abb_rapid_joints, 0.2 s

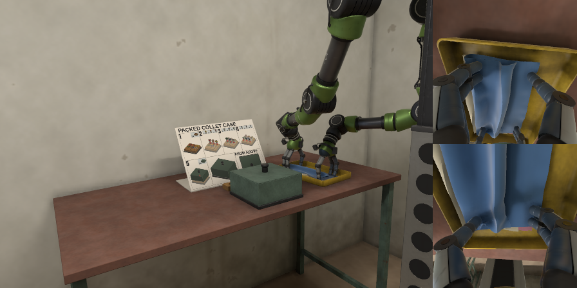R joints -19 -9 93 43 -74 97, 376 -34 25, 0 6 -100, 5 -100 -6, 81, tips 0 -50 145, 12 48 147, -12 48 147. L joints -21 27 48 37 -64 99, 571 -27 25, 1 6 -100, 2 -100 -6, 77, tips 0 48 145, 12 -46 147, -12 -46 147. Torso joints 804. Base. Camera -560 1106 474, 84 -50 -20, -52 -85 -4
T_ROB_R: MoveAbsJ [-19.3,-8.9,92.6,43.1,-74.0,97.3], vmax, fine, tool0;
T_ROB_R: g_MoveTo 80.6;
T_ROB_R: Set_thumb [0.0,-49.8,145.4];
T_ROB_R: Set_index [11.5,48.0,146.8];
T_ROB_R: Set_middle [-11.5,47.8,146.7];
T_ROB_L: MoveAbsJ [-21.5,26.7,48.3,37.3,-64.4,98.8], vmax, fine, tool0;
T_ROB_L: g_MoveTo 76.7;
T_ROB_L: Set_thumb [0.0,47.6,145.4];
T_ROB_L: Set_index [11.5,-46.1,146.7];
T_ROB_L: Set_middle [-11.5,-46.3,146.8];
Set_torso [804.1];
Set_base [0.0,0.0,0.0];

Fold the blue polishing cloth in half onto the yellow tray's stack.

T_ROB_R: MoveAbsJ [-19.7,-8.8,92.3,43.1,-73.5,97.5], vmax, fine, tool0;
T_ROB_R: g_MoveTo 88.5;
T_ROB_R: Set_thumb [0.0,-52.8,145.4];
T_ROB_R: Set_index [11.5,54.0,145.8];
T_ROB_R: Set_middle [-11.5,54.8,145.7];
T_ROB_L: MoveAbsJ [-21.1,26.8,48.1,37.6,-64.8,98.5], vmax, fine, tool0;
T_ROB_L: g_MoveTo 84.4;
T_ROB_L: Set_thumb [0.0,52.5,145.4];
T_ROB_L: Set_index [11.5,-50.1,146.7];
T_ROB_L: Set_middle [-11.5,-50.3,146.8];
